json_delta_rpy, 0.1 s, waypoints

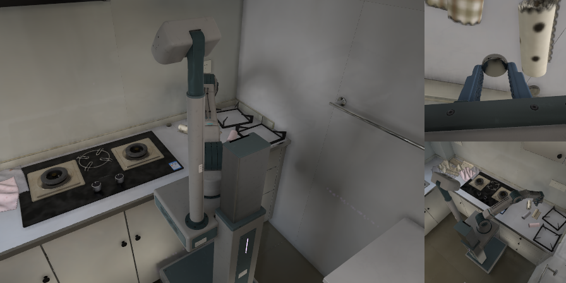R 694 -302 71, 24 9 -97, -34 94 0, 34. Base. Camera -724 539 996, 68 -47 -56, -56 -83 2

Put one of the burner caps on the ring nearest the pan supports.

{"arm": {"position": {"x": -21.3, "y": 119.1, "z": 9.2}, "rotation": {"roll": 0.1, "pitch": 0.3, "yaw": 6.9}, "grip": 0.00}, "base": {"forward": 0.3, "left": 0.0, "turn_left": 0.1}}
